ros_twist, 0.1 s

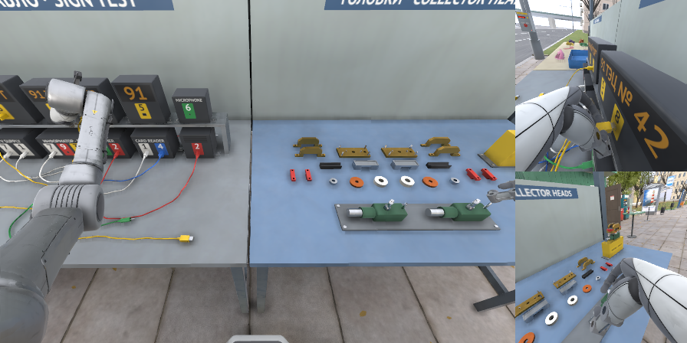R 448 -560 1046, 58 27 -77, 42 -91 0, 15, tips 16 29 122, 18 73 124, 7 47 80, -11 43 71. L 817 634 1007, 62 2 -78, 7 -100 3, 4, tips 17 -36 121, 20 -63 123, 7 -49 68, -11 -46 60. Base. Head 0 46. Camera 134 -1 1435, 69 0 -72, 0 -100 0

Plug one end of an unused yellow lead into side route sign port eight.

right_twist: {linear: {x: 0.000, y: 0.000, z: 0.000}, angular: {x: 0.00, y: 0.00, z: 0.00}}
right_gripper: {position: 0.015}
right_thumb: {thumb_x: 0.000, thumb_y: 0.000, thumb_z: 0.000}
right_index: {index_x: 0.000, index_y: 0.000, index_z: 0.000}
right_middle: {middle_x: 0.000, middle_y: 0.000, middle_z: 0.000}
right_ring: {ring_x: 0.000, ring_y: 0.000, ring_z: 0.000}
left_twist: {linear: {x: 0.000, y: 0.000, z: 0.000}, angular: {x: 0.00, y: 0.00, z: 0.00}}
left_gripper: {position: 0.000}
left_thumb: {thumb_x: 0.000, thumb_y: 0.000, thumb_z: 0.000}
left_index: {index_x: 0.000, index_y: 0.000, index_z: 0.000}
left_middle: {middle_x: 0.000, middle_y: 0.000, middle_z: 0.000}
left_ring: {ring_x: 0.000, ring_y: 0.000, ring_z: 0.000}
cmd_vel: {linear: {x: 0.000, y: 0.000}, angular: {z: 0.00}}
head: {pan: 0.00, tilt: 0.00}
